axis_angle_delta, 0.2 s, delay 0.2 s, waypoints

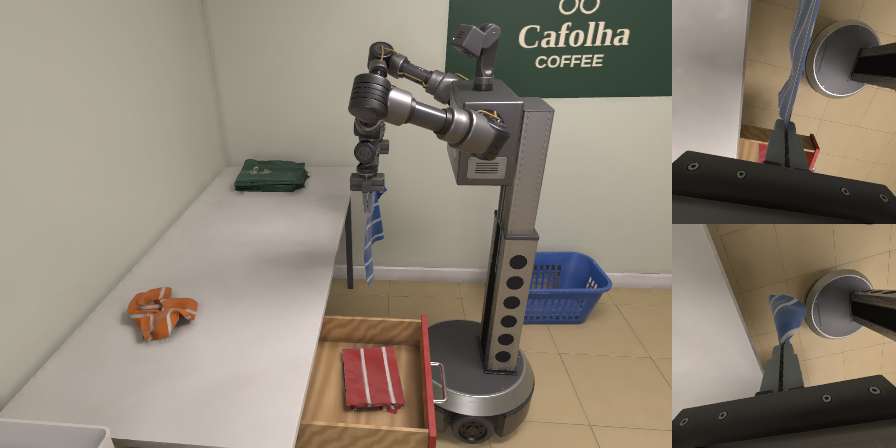R 412 -189 1042, 0 1 -100, -100 2 0, 2. L 421 178 1042, 0 -1 -100, -100 2 0, 2. Base. Camera 331 1598 1723, 12 -88 -46, -99 -12 -4

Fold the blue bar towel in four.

right position: 0.1 -0.1 0.2; rotation: -0.98 0.05 -0.17 0.5; gripper: 0.0
left position: 0.1 0.2 0.1; rotation: 0.98 0.09 -0.19 0.3; gripper: 0.1
base: 0.0 0.0 0.1
